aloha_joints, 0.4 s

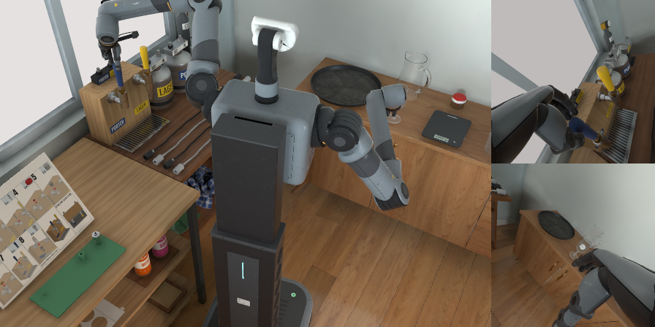R joints -1 37 -1 127 28 -83 22, 512 -324 212, 0 0 -100, 100 0 0, 96, tips 17 -13 122, 29 106 123, 6 107 125, -18 107 121. L joints 124 36 108 100 -90 -62 -73, 304 654 397, 0 -1 -100, -73 -68 1, 35, tips 17 -21 123, 26 -72 124, 6 -73 125, -13 -40 66. Torso joints 724. Base. Camera -1064 -322 1395, 69 24 -68, 32 -95 -1
[2.172, 0.621, 1.877, 1.742, -1.573, -1.076, -1.272, 0.36, 0.017, -0.021, 0.123, 0.026, -0.072, 0.124, 0.006, -0.073, 0.125, -0.013, -0.040, 0.066, -0.013, 0.647, -0.023, 2.214, 0.486, -1.450, 0.385, 1.00, 0.017, -0.013, 0.122, 0.029, 0.106, 0.123, 0.006, 0.107, 0.125, -0.018, 0.107, 0.121, 0.724, 0.000, 0.000, 0.000]

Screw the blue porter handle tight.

[1.889, 0.313, 1.846, 1.805, -1.735, -0.906, -0.239, 0.37, 0.017, -0.021, 0.123, 0.026, -0.072, 0.124, 0.006, -0.073, 0.125, -0.013, -0.040, 0.067, -0.014, 0.646, -0.025, 2.214, 0.484, -1.449, 0.385, 1.00, 0.017, -0.013, 0.122, 0.029, 0.106, 0.124, 0.006, 0.107, 0.125, -0.018, 0.107, 0.121, 0.725, 0.000, 0.000, 0.000]
